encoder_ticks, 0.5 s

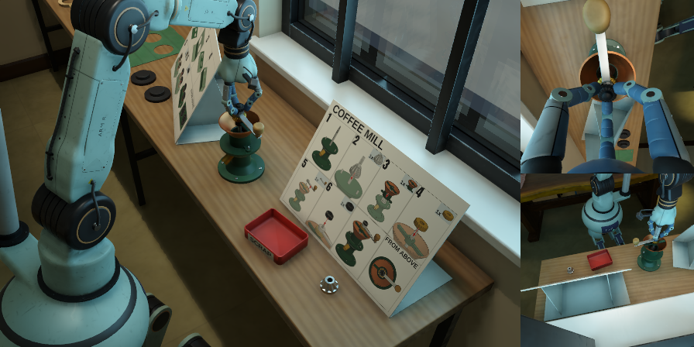R joints -5 10 94 -1 65 -123, 462 41 212, 0 0 -100, -62 78 0, 21, tips 0 -19 146, 16 9 146, -16 9 146. Torso joints 155. Camera -315 -752 988, 54 50 -67, 68 -74 -1
1988,2163,3115,2032,2785,651,21,0,-19,146,16,9,146,-16,9,146,155

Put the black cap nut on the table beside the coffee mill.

1987,2160,3106,2030,2798,156,6,0,-3,139,-2,-2,135,3,-3,135,155
